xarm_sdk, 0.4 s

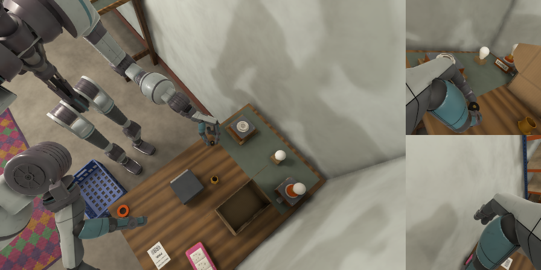R 661 -308 539, 77 19 -61, 8 -97 -21, 119, tips 21 -14 152, 30 130 154, 6 130 155. L 637 174 59, 56 -58 -60, -72 -70 0, 8, tips 21 -38 153, 24 -77 155, 9 -56 78. Base. Camera 779 -163 1083, -18 31 -93, 87 50 0
right.set_servo_cartesian([661.0, -307.9, 539.4, -161.2, -49.5, -10.1])
right.set_gripper_position(850)
right.move_thumb(21.3, -13.6, 151.9)
right.move_index(29.9, 129.6, 153.6)
right.move_middle(5.8, 130.2, 154.5)
left.set_servo_cartesian([636.7, 173.8, 59.3, 180.0, -53.4, -45.9])
left.set_gripper_position(57)
left.move_thumb(21.1, -38.2, 153.4)
left.move_index(23.5, -77.1, 154.5)
left.move_middle(8.8, -56.0, 78.4)
base.move(0.0, 0.0, 0.0)

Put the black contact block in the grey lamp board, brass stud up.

right.set_servo_cartesian([661.3, -307.5, 538.9, -161.2, -49.5, -10.1])
right.move_thumb(21.2, -13.5, 151.9)
left.set_servo_cartesian([689.5, 263.3, 89.4, 179.4, -53.7, -38.0])
left.set_gripper_position(0)
left.move_thumb(22.1, -48.1, 151.2)
left.move_index(24.7, -67.4, 151.8)
left.move_middle(8.8, -56.2, 78.2)
base.move(0.1, 0.0, 0.0)
